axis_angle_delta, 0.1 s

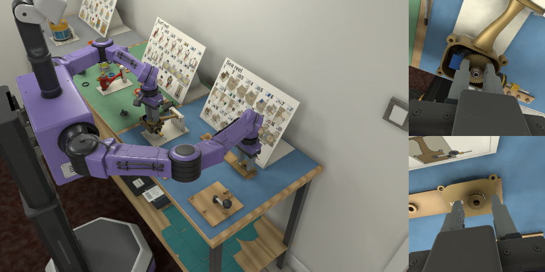R 616 -317 47, 0 0 -100, 12 -99 0, 43. L 396 47 113, 0 0 -100, 37 -93 0, 24. Base. Camera -10 -1050 1043, 38 64 -67, 86 -51 0

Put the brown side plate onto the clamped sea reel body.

right position: 0.0 0.1 -0.9
left position: 0.0 0.0 0.0
base: 0.0 0.0 0.0
